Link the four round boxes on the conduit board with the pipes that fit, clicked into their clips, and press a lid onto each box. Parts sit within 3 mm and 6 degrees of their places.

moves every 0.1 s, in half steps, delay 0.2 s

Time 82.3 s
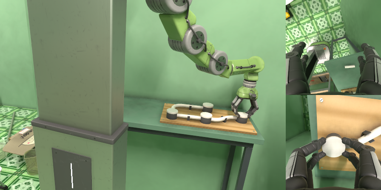C519 R633618520500600500400500507035t520476645i518527646m482528646r482474646e569544477 L380575567500600500550500587126t518574647i518426647m482426647r482574647e411537501

R498494499t500501500i500499500m500499500r500501500
Rt500499500i500501500m500501500r500499500
Rt500499500i500501500m500501500r500499500
R496494498t500499500i500501500m500501500r500499500
R496486498t500498500i500501500m500501500r500499500
R496462498t499490500i500508500m500508500r500491500
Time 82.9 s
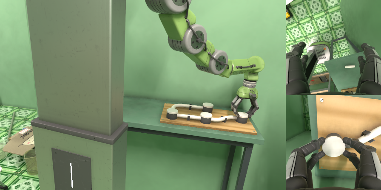C519 R633617520500600500400500507041t520474645i518530646m482531646r482471646e569544477 L380575567500600500550500587126t518574647i518426647m482426647r482574647e411537501

R496438498t499483501i500513500m500513500r500485500
R495414497t499485501i500512500m500511500r500487500
R487402496i500508500
R462408495
R438424494t499499500
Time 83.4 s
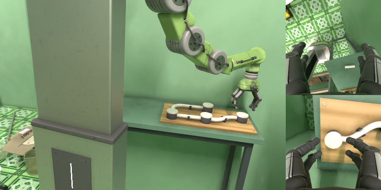C519 R633602520501600501400501507068t519457647i518541646m482542646r482458647e568543476 L380575567500600500550500587126t518574647i518426647m482426647r482574647e411537501

R429450495
R438470494
R462488495
R486498497
R498502499498500504500
